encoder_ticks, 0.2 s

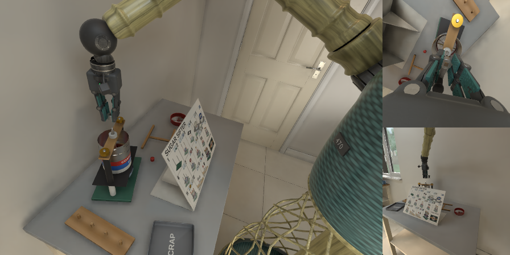R joints 119 15 43 85 -53 -58 121, 832 -35 341, 0 0 -100, 95 30 0, 20. Torso joints 799. Base. Camera 488 408 720, 12 -78 -61, -96 -26 14
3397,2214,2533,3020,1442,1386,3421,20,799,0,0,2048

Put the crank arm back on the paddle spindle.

3382,2210,2525,3022,1432,1411,3405,0,799,0,0,2048
